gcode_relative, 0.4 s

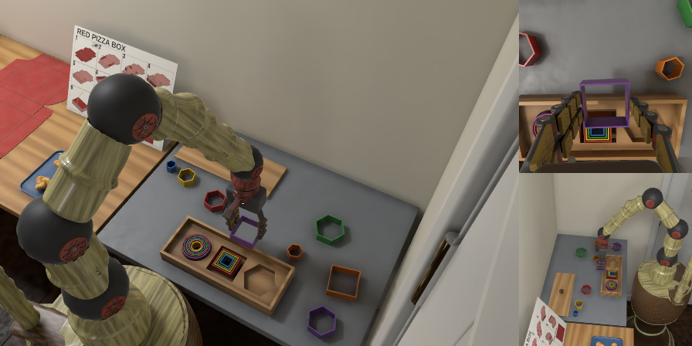R 406 -174 109, 1 0 -100, -13 -99 0, 69. Base. Camera -272 -452 1253, 59 21 -78, 34 -94 0

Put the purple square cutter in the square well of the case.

G91 G1 X-65.0 Y26.9 Z-10.5 A-0.3 B-0.1 C-1.5 S64.2
